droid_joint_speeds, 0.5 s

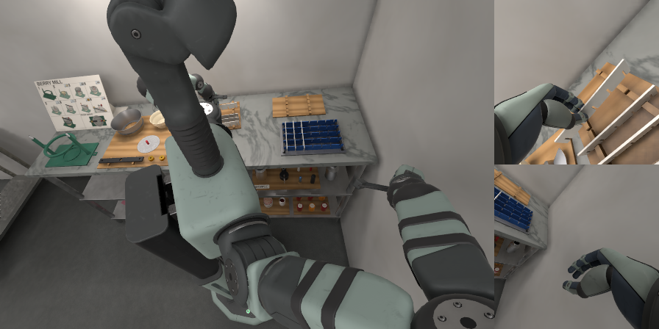R joints 152 36 28 128 18 8 -40, 482 -133 302, 14 9 -99, 85 49 17, 14, tips 13 26 105, 20 53 106, 5 52 106, -9 34 55. L joints 80 122 69 95 34 24 -48, 156 705 82, -1 0 -100, -26 -96 0, 0, tips 12 -33 105, 20 -46 105, 5 -45 106, -8 -34 53. Torso joints 829. Base. Camera 85 -301 862, 9 58 -81, 93 -34 -13

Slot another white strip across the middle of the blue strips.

[0.00, 0.00, 0.00, 0.00, 0.00, 0.00, 0.00, 0.83, 0.000, 0.000, 0.000, 0.000, 0.000, 0.000, 0.000, 0.000, 0.000, 0.000, 0.000, 0.000, -0.03, 0.00, 0.04, 0.18, -0.06, 0.02, -0.13, 0.99, 0.000, 0.000, 0.000, 0.000, 0.000, 0.000, 0.000, 0.000, 0.000, 0.000, 0.000, 0.000, 0.000, 0.000, 0.000, 0.000]
